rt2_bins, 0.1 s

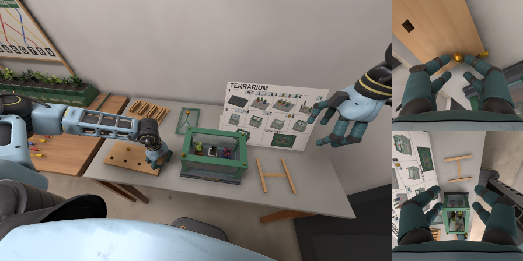R 441 -260 321, 0 0 -100, -99 -11 0, 60, tips 19 -38 131, 19 38 131, -19 38 131, -19 -38 131. L 351 242 43, 0 0 -100, 87 -49 0, 24, tips 18 19 131, 19 -20 131, -19 -20 131, -19 20 131. Base. Head 15 53. Camera 125 19 635, 58 15 -80, 26 -97 0

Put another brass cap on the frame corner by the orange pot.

0 128 128 128 128 128 128 119 128 128 128 128 128 128 128 128 128 128 128 128 128 128 128 128 128 128 227 128 127 126 128 130 126 128 130 126 128 126 126 128 128 128 128 128
